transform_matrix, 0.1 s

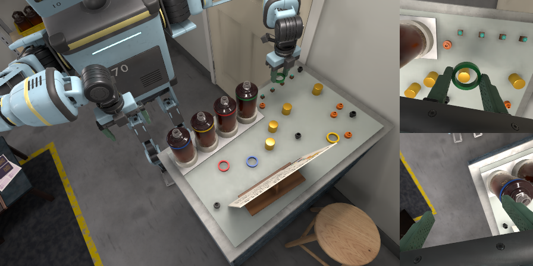R 355 -86 288, 0 0 -100, 0 100 0, 110. L 358 491 174, 0 0 -100, 0 100 0, 44. Base. Camera 863 -2 910, -51 13 -85, 45 88 -14
right matrix: -1.000 0.002 -0.004 0.355 0.002 1.000 0.004 -0.086 0.004 0.004 -1.000 0.288; gripper: 0.110
left matrix: -1.000 -0.001 0.004 0.358 -0.001 1.000 0.002 0.491 -0.004 0.002 -1.000 0.174; gripper: 0.044
base: 0.000 0.000 0.000

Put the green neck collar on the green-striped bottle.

right matrix: -1.000 0.002 -0.004 0.355 0.002 1.000 0.005 -0.086 0.004 0.005 -1.000 0.288
left matrix: -1.000 -0.001 0.000 0.357 -0.001 1.000 -0.001 0.453 0.000 -0.001 -1.000 0.212; gripper: 0.034
